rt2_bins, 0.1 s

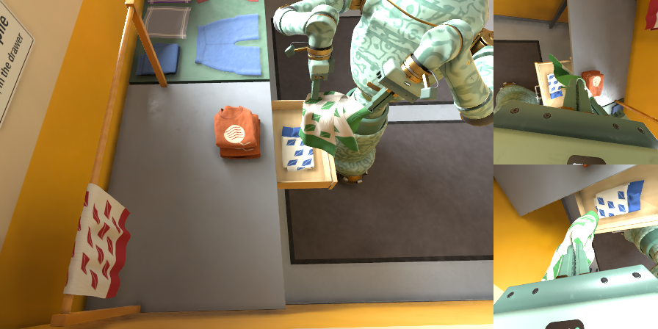R 550 -102 1168, 27 30 -92, -76 -52 -39, 3. L 571 69 1268, 43 -23 -87, 36 -84 40, 2. Base. Camera 1126 105 1896, -31 -27 -91, -64 77 -1

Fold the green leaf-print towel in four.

0 127 131 128 130 128 126 255 128 129 132 125 133 133 247 128 128 128
